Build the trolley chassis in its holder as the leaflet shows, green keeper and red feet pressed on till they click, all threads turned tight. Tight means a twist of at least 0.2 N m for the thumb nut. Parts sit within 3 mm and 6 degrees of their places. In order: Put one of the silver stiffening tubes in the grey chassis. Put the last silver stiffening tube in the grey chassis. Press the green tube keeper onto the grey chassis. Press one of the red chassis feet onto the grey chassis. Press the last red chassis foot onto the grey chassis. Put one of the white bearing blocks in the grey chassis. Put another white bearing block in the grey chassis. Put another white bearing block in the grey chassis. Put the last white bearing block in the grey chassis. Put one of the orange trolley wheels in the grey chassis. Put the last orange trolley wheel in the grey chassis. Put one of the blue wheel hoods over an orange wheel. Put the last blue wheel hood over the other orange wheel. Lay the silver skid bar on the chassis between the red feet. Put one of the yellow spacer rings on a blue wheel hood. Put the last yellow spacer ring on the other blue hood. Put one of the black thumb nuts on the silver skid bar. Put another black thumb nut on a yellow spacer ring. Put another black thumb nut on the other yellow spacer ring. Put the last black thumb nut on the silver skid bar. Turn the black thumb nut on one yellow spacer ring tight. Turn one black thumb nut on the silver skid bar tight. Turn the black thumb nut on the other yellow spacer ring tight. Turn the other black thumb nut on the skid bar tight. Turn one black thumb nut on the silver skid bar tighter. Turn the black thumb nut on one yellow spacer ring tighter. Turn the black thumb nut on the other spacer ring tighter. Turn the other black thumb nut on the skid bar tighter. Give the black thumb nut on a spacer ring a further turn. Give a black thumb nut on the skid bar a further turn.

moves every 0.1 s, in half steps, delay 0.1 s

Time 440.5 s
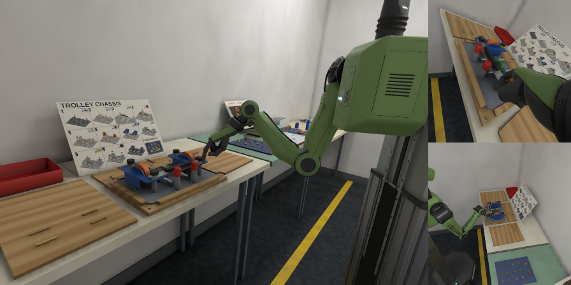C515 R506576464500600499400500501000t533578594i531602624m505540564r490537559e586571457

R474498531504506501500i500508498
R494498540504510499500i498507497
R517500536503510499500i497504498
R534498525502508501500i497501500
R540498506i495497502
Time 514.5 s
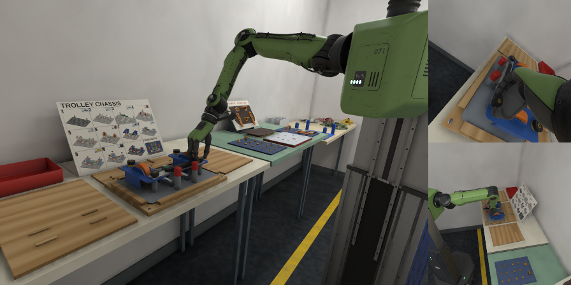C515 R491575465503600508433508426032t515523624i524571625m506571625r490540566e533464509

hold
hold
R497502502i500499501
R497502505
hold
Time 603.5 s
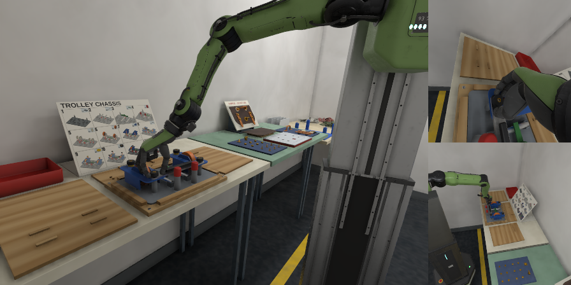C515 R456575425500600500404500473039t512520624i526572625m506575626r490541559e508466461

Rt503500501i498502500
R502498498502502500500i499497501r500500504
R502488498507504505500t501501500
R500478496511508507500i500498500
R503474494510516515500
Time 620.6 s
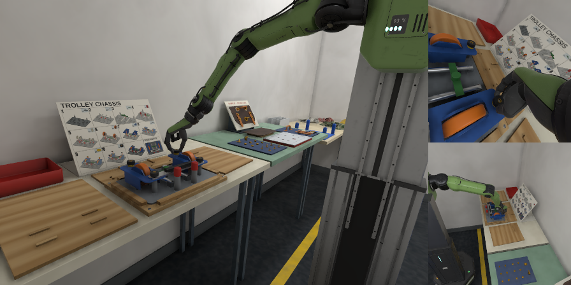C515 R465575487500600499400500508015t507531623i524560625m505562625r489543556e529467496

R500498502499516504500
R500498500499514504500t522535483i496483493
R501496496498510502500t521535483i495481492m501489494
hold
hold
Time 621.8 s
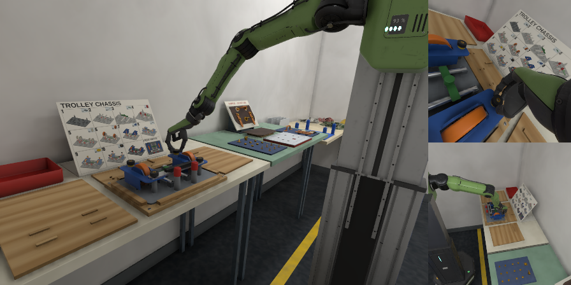C515 R464575487498600499401498516018t507529623i525564626m505561624r489543556e529467496

Rt504492500i500508499m500509500r500499502
R499498496501488496500t507492501i499506500m501511501r501498506
R498500498502468491500t507495501m501507501r501497507
R498502498502450491500t504499501i499501500m501501501r500498506
R500500500501436494500t501501500r500500504
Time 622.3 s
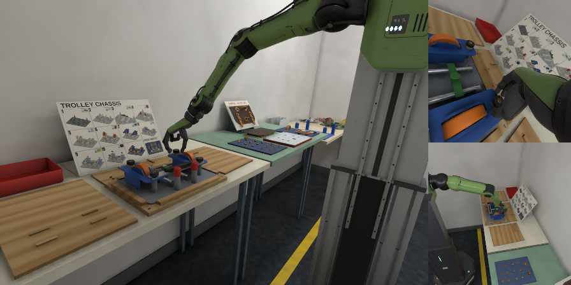C515 R464575486503600501400503494035t515521624i524571626m506572625r490540563e529467496

R502498502500432500500t500502500
R504498501499436506500r500500502
R504500499498448511500
R502500500498462511500
R502500500500476508500
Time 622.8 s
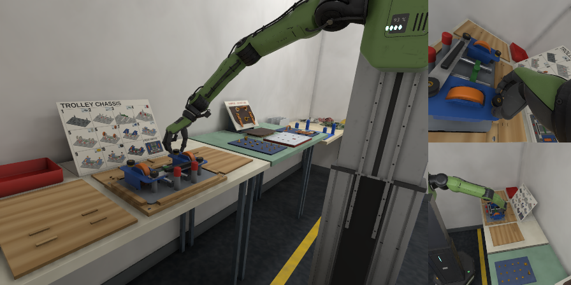C515 R465575487496600501418497442033t515523624i524571625m506571625r490540566e533474497

hold
hold
R500500500500500500500
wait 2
Rt500504500i499495500m500495500
hold
Rt500504500i500495500m500495500
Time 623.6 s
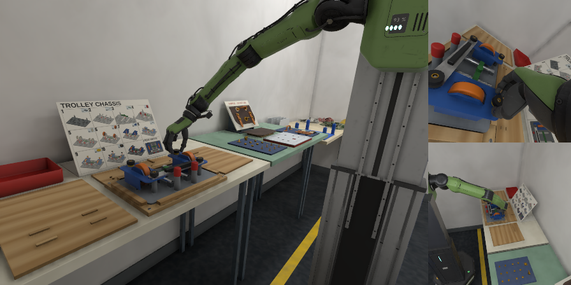C515 R465575487495600501420496440028t515525624i524568625m506568626r490540566e534475497

Rt500504500i500495500m500495500
Ri500495500m500495500
Rt500499500i500495500m500499499
Rt500506498i500497499m500496498
Rt502521494i499492497m500490496r500500497
Rt503532487i498486494m499484493
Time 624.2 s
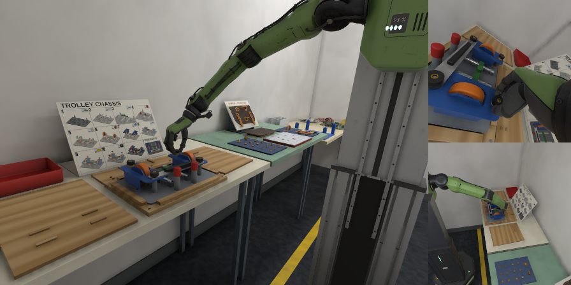C515 R465575487495600501420496440020t515528624i524562625m506564625r490540566e534475497

Rt502525491i498489496m499487495r500500497
R500500500500502498500t502525491i498489496r500500497
R498498498499508496500m500486494
R498498498501514496500t502525491i497488496r500500497
R498500500501518496500t503528490i497487496m500485494r500501497
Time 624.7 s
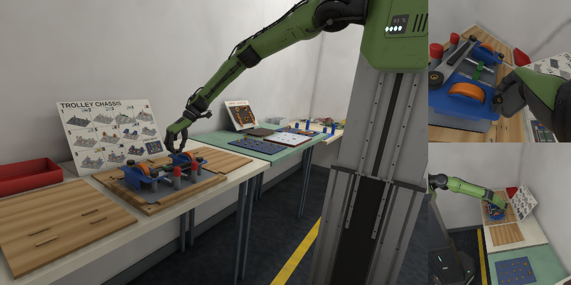C515 R465575487497600501416498445018t515529624i524561625m506563625r490540561e533474497

R498500500501518494500t504530488i497486495m499484493
R498500500501518494500t505533486i497485494m499483492r500501497
R498500500501520496500t506535485i497484494m499482492r500501498
R498498502501520496500i497485494m500482492r500501498
R498498502501520496500t508535484r500501499
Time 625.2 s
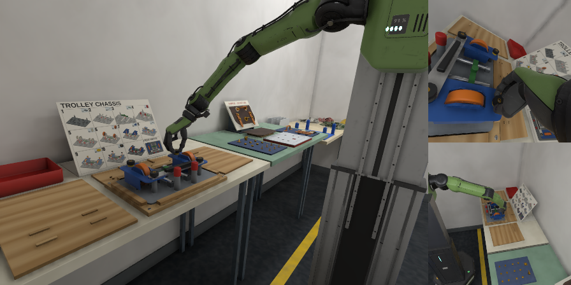C515 R465575486502600501408502460017t511530624i524560625m506563625r490542557e531471497

R498500502502520498500t510535484r500501499
R498500502502520498500
R498498502502520498500
R499500504502520498500
R499500504502522500500t514535484
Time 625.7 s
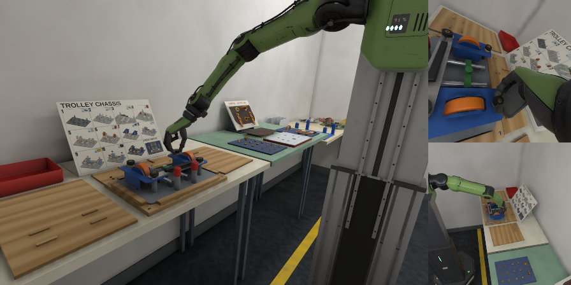C515 R465575486504600501403504476016t509530624i524559624m507563625r490543556e530469496

R499498504500522500500
R499498506500522500500
R499500506500522502500t517536484m498481491
R499498506500522502500
R499498506501522504500t520536483
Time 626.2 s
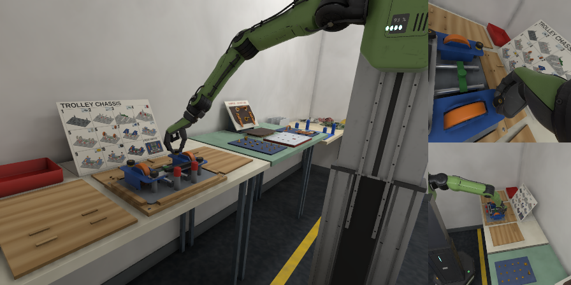C515 R465575486503600500400503494015t506530623i524558624m506563625r490543556e529467496

R500500508501522504500
R500498508499522504500t521536483
R500498508499520504500
R499498506499518504500t522536483
R499498506501516504500
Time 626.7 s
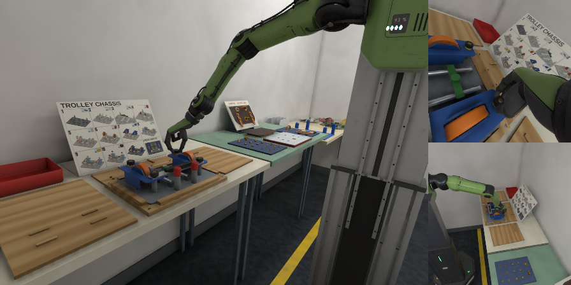C515 R465575486499600499401499510015t507530623i524558624m505563625r490543556e530467496

hold
hold
Rt516528490i497489496m501485494
Rt507510498i499496499m500495498
Rt500499500i500501500m499500500
R499498506500504500500t500498500i500502500m499502500
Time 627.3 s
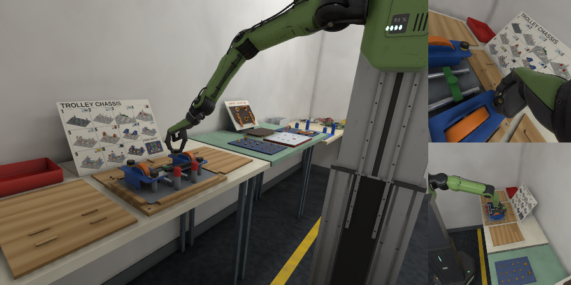C515 R464575486498600499401498514017t506529623i525559625m505564626r490543556e530467496

Rt501497500i500503500m500503500
Rt501497500i500503500m500505500
Rt505491500i500511500m500509500r500498504
R502500500t506493501i499511500m501506500r500499505
Rt506496501r500499505
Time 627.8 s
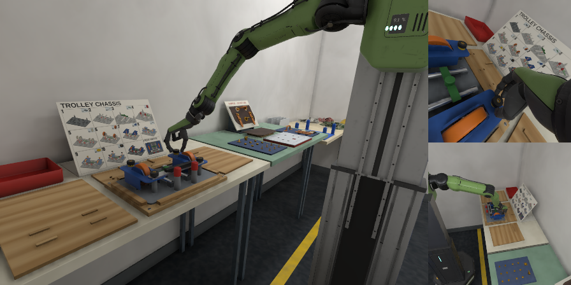C515 R464575487498600499401498516036t510520624i525571625m505573626r490541559e529467496

Ri499502500r500499506
R500498500t503501500r500499505
R500488498506504501500r500499504
R501476496513508501500
R501474494516516509500
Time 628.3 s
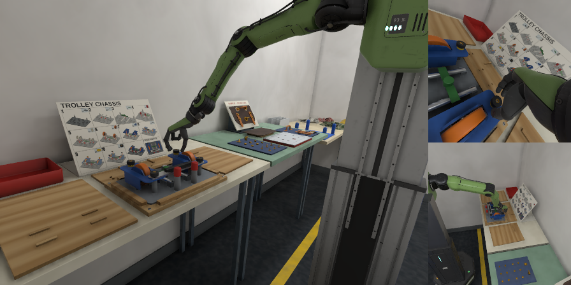C515 R464572487497600503402496519037t515520624i524573625m506573626r490540566e525462494

R503476495516522517500
R505470497517522523500
R508464498517520525500
R508456498520518526500
R505450497522514526500
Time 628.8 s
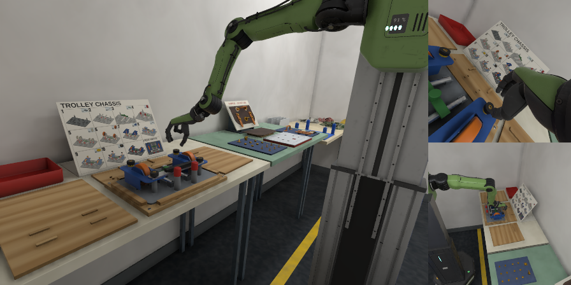C515 R465563487478595522410472535037t515521624i524573625m506573626r490540566e521459491

R503444495524512526500
R503440495524512526500
R504446497521510522500
R502458500518506517500
R500476500
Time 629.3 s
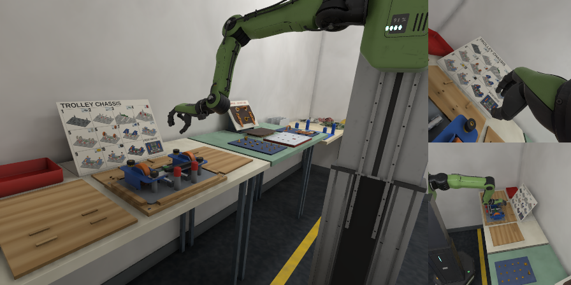C515 R465549487462582542422447534037t515521624i524573625m506573626r490540566e519458488

hold
hold
hold
R508510482500496492500t500499500i500502500m501502499
R517518464502490481500
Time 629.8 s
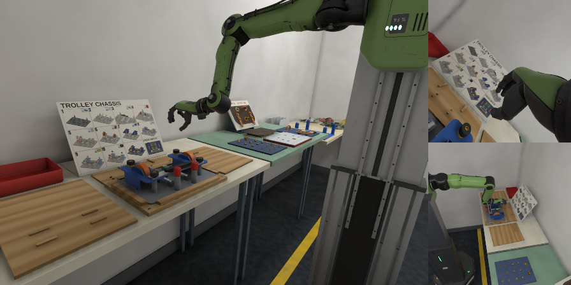C515 R466549484465583543420449532038t515520624i524574625m506574625r490540566e519458489

R518520461505484476500
R518518468507480476500
R513514475507482482500
R508510482506486489500
R506506491503492493500
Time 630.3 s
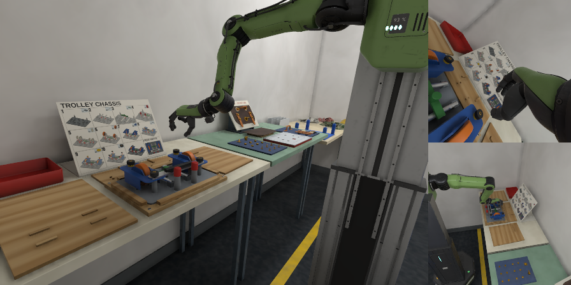C515 R470553477472586543409462516040t515520624i524575625m507575625r490540566e518458488

hold
hold
R500500500
hold
hold
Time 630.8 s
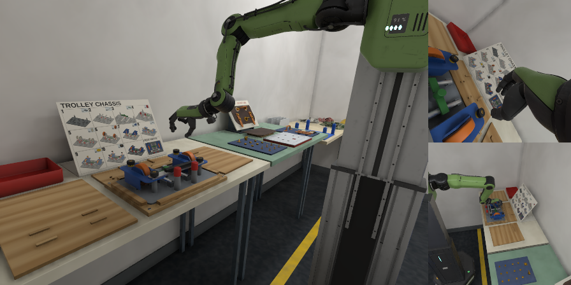C515 R470553477473586543409463516040t515520624i524575625m507575625r490540566e518457488

B500500499
B500500489
B500500472
R503500503 B500500458
B500500456
B500500465
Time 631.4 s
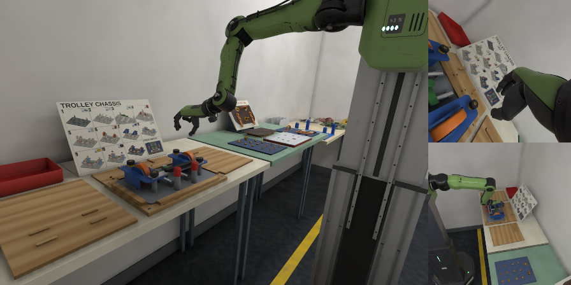C515 R476553491477586545410463525040t515520624i524575625m507575625r490540566e526457499

B500500483
R498498494502500499500
hold
hold
hold
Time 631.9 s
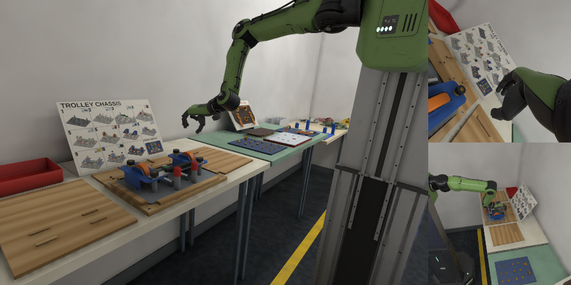C515 R479553497479586547412463528040t515520624i524575625m507575625r490540566e529458502

hold
R484514485483502500500
R468530463468502499500
R455538446461492493500
R453538438464476489500
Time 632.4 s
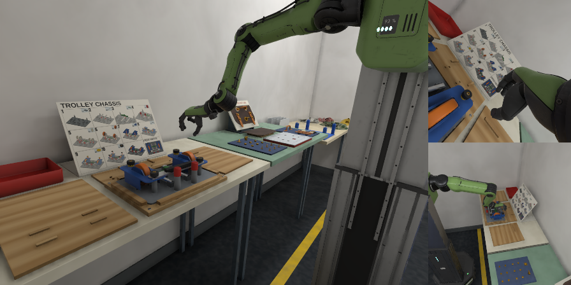C515 R475558492481592533411469534040t515520624i524575625m507575625r490540566e536465506

R457526439474462486500
R465512444484452485500
R474506452492448484500
R485504457497448484500
R495502463498448484500
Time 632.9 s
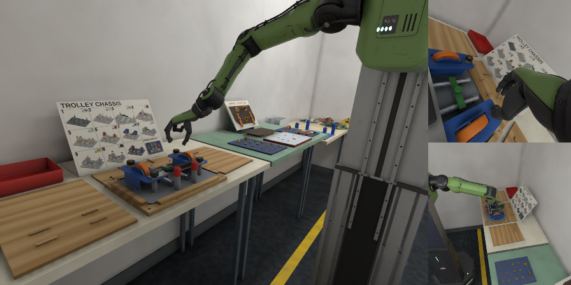C515 R466563476487599510401487500040t515520624i524575625m507575625r490540566e533463504

R503502467498448482500
R511504471495450480500
R518502474493450481500
R528500477491450480500
R536498483488452479500
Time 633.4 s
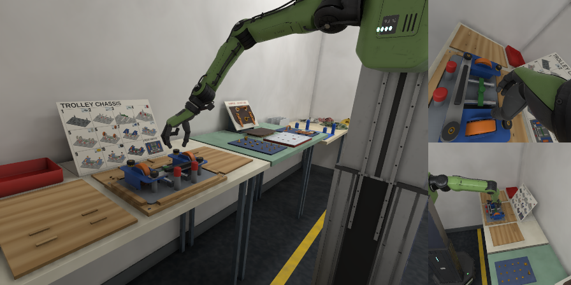C515 R469564468501600503412503453040t515520624i524575625m507575625r490540566e527456500

R547496490487452477500
R557494492485454476500
R568492495483456476500
R570494499484460478500
R553512500494484494500
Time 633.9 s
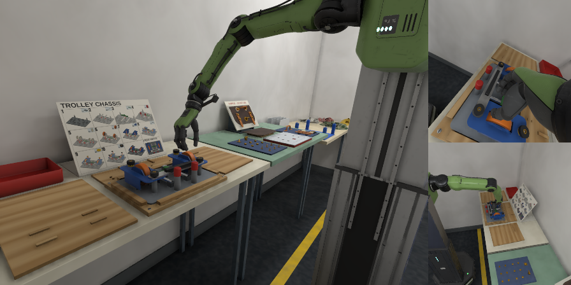C515 R487563465525597494445509417040t515520624i524575625m507575625r490540566e525455499

R530532500505508507500
R515532499508518512500
R506524500507518513500
R502512499
hold
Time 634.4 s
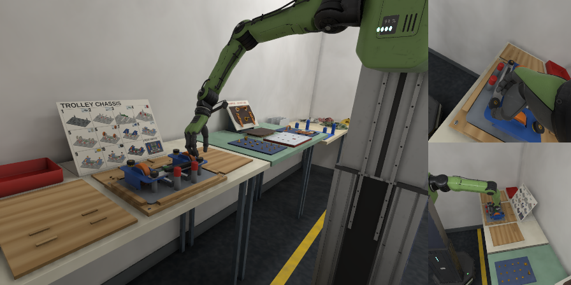C515 R491570466517599496436508424040t515520624i524575625m507575625r490540566e531459503

R499500498
hold
hold
hold
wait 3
R501508497505502507500t500501500
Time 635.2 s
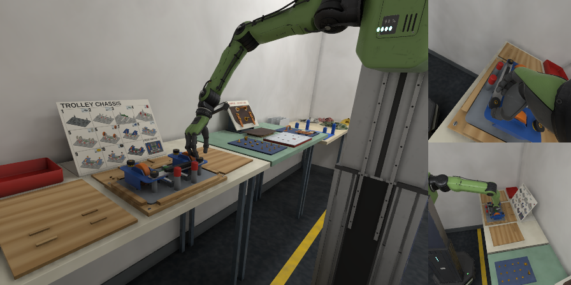C515 R491570465517599496436508424040t515520624i524575625m507575625r490540566e531459503

R501514497507502514500t501509499i500497500m500497500r500500499
R503512497505502515500t500502500i500498500r500501500
R504510499502502512500t500507499i500497500m500497500
R502510499501502510500t501516496i499492499m499492498r500500497
R500512500500500511500t500502500i500499500m500499500r500499500
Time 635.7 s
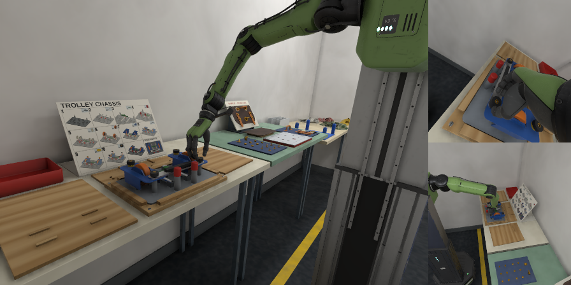C515 R491573465506600500434504425030t515526624i524572625m507571625r490541566e536464506

R502512499499500509500t500492502
R502512499501500508500t499488503r500500502
R500510500499500504500t500491502m500502501
Rt500498500
hold
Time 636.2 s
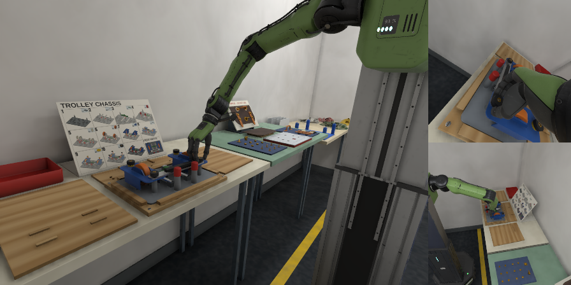C515 R491575465499600500433499425035t515520625i524571625m506571625r490540566e540468508

Rt500502499
hold
hold
hold
hold
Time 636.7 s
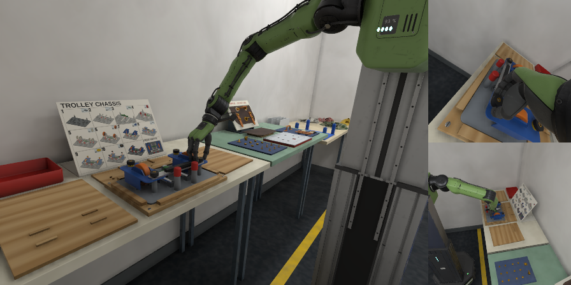C515 R491575465499600500433499425034t515522624i524571625m506572625r490540566e540468508

Rt500504500i500496500m500495500
hold
Rt500504500i500496500m500495500
Rt500503500i500496500m500495500
Rt500503500i500496500m500495500
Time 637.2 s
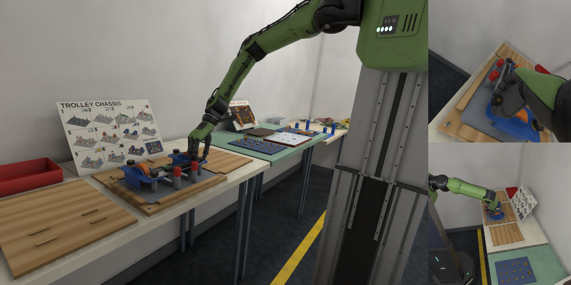C515 R491575465499600500433499425024t515527624i524566625m506565626r490540566e540468508

Rt500503500i500496500m500495500
Rt500501500i500501500m500499499
R502500499t501512497i499495499m500494497r500500498
Rt502524492i498489497m499489495r500500497
Rt503531488i498485495m499484493r500500497
R499500498500504500500r500500497
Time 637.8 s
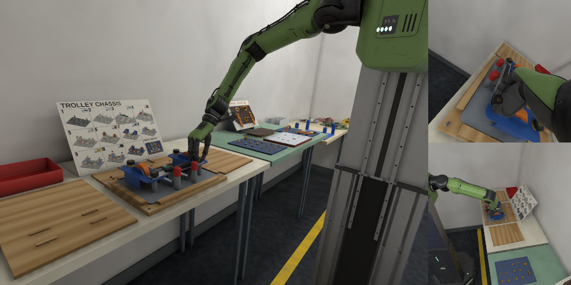C515 R491575465499600500433499425018t515530624i523564625m506563625r490540563e541468508

R499498498501508497500t504530488i498484494m499484493r500500497
R499498498503514497500r500500497
R499500498503516497500r500501497
R499498498503518497500
R500498500503520497500t506531487r500501497
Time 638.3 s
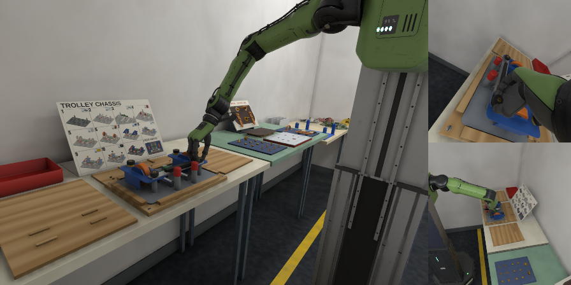C515 R491575465502600502425503434017t513530624i524563625m505562625r490541559e540467508

R498500501501520497500
R498500501502520499500
R500498500502520499500t509531487r500501499
R498498501502520499500
R498500501503520501500
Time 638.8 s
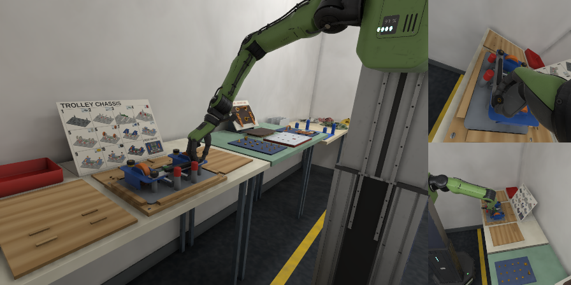C515 R491575465504600503413505450017t510530624i524561624m505562625r490542556e540467508

R500498500503520501500t512532487i497487496r500501499
R499498503500522500500
R499500503500522500500
R499500503501522502500t515532486
R499500503501520502500
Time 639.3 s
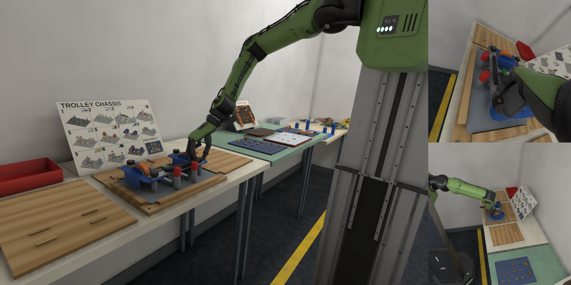C515 R491575465503600502406504465016t507530623i524560625m505563625r490543555e542469509

R499498503499520503500t517532486m500483492
R499500503499522503500
R499498504499522503500t519532486
R501498504499522503500
R501500502499522503500t520533486i497488495
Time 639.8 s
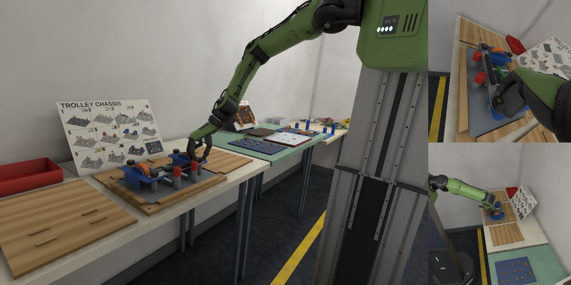C515 R490575465501600500402502483016t507530623i524560625m506563625r490543555e545473509

R501498502499520503500
R501498502499516503500
R502500499501514502500t521533485i497486494m500485493
R502498499501510502500
R500498500
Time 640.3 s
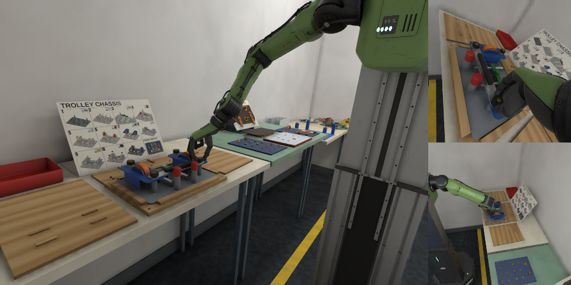C515 R491575465500600500400500495017t519530624i524562625m505562625r490543555e547476509

Rt511532486i497485494
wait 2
Rt505517495i498492498m500492497
Rt500501500i500500501m500499500
Rt500499500i500502500m500501500
R501500502500500500500t501498500i500503500m500503500
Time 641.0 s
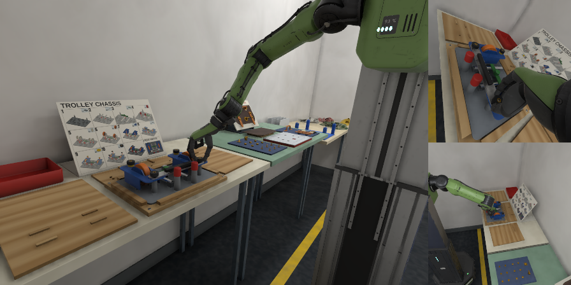C515 R490575465499600500400499495020t518528625i524563626m505563626r490543555e547476509

Rt501497499i500504499m500504499
R500500500500496500500t500494500i500507500m500507500r500499503
R499500498501480497500t498495500i500507500m501506500r500499505
R499500498502460495500t498498500i500503500r500499505
R499500498504442492500t498500500m501501500r500499505
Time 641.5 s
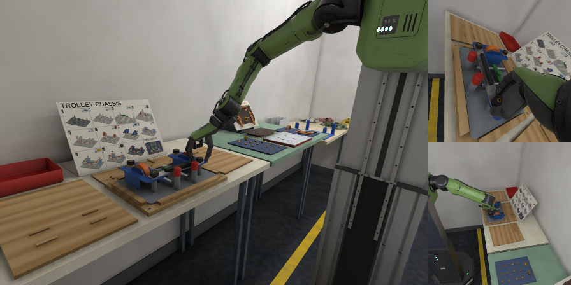C515 R490575465502600501402502480034t517522624i524571625m506571625r490542560e544472509

R500500500502432493500i500499500r500499505
R500500500499434498500r500499504
R504500499494442502500t499501500i500500501r500499503
R508500499493454505500m501500500
R509498497496468506500
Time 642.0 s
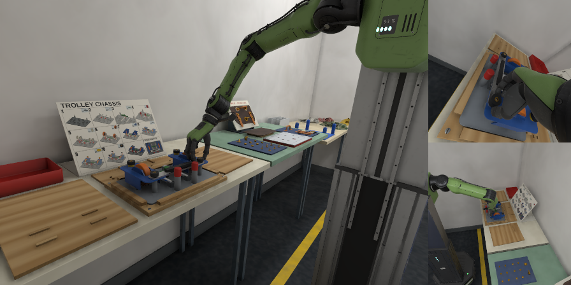C515 R490575465501600501428501431033t515523624i524571626m506571625r490540566e540468508

R504498499498484505500
R502500499
hold
hold
hold
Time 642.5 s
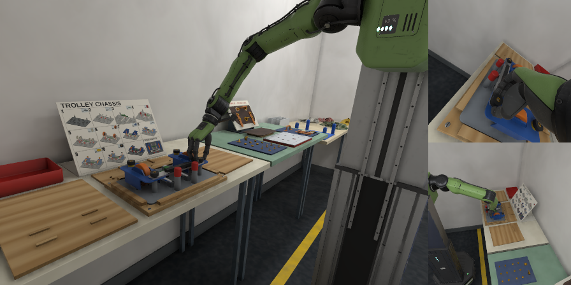C515 R491575465499600499433499426032t515523624i524571626m506571625r490540566e541468508

hold
hold
Rt500504500i500493500m500495500
hold
Rt500504500i500493499m500495500
Rt500504500i500498499m500495500
